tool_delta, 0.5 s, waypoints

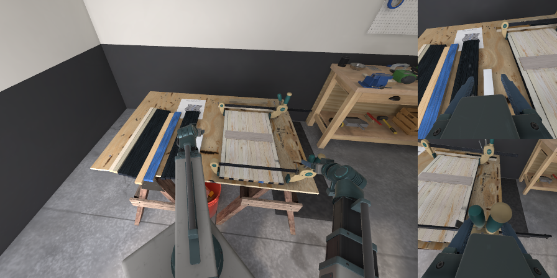R 475 618 482, 9 64 77, 99 0 -12, 55. L -69 611 702, 9 61 79, 99 1 -12, 64. Camera 767, 0 69 72, 100 0 0

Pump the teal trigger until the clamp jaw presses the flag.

R501491500500498500525 L500498500500499500500
